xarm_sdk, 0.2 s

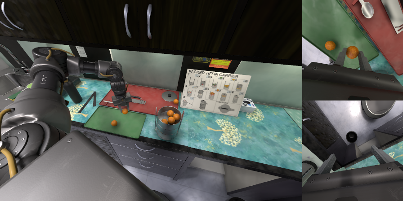R 355 -523 328, 0 0 -100, 0 100 0, 110. L 435 460 101, 0 0 -100, 81 -58 0, 37. Base. Head 33 44. Camera 119 45 658, 61 39 -69, 54 -84 0
right.set_servo_cartesian([354.7, -523.2, 327.7, -180.0, 0.0, 180.0])
right.set_gripper_position(850)
left.set_servo_cartesian([434.8, 459.8, 100.9, 179.9, -0.1, 54.5])
left.set_gripper_position(286)
base.move(0.0, 0.0, 0.0)
head.move(32.7, 44.0)

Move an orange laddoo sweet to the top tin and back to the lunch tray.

right.set_servo_cartesian([355.1, -523.8, 327.3, -180.0, 0.0, 180.0])
left.set_servo_cartesian([447.6, 418.1, 143.7, 180.1, 0.3, 60.5])
left.set_gripper_position(256)
